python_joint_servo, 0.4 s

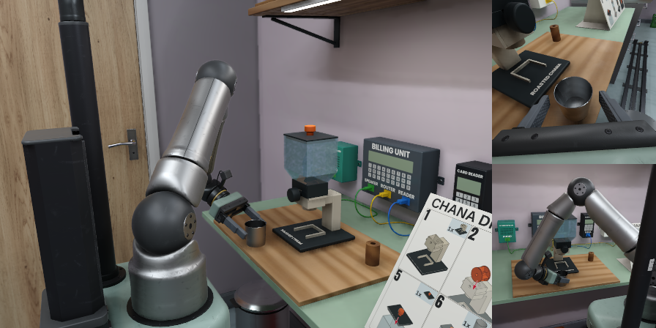R joints -46 46 24 112 -57 88 167, 338 262 55, 43 -75 -50, -87 -49 0, 83. Torso joints 532. Camera -105 -712 505, 39 89 -24, 91 -41 -3
arm.servo_j([-0.800, 0.796, 0.411, 1.948, -0.992, 1.528, 2.922])
arm.gripper.move(0.083)
torso.move(0.532)

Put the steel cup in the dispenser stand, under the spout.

arm.servo_j([-0.793, 0.808, 0.399, 1.961, -1.008, 1.503, 2.934])
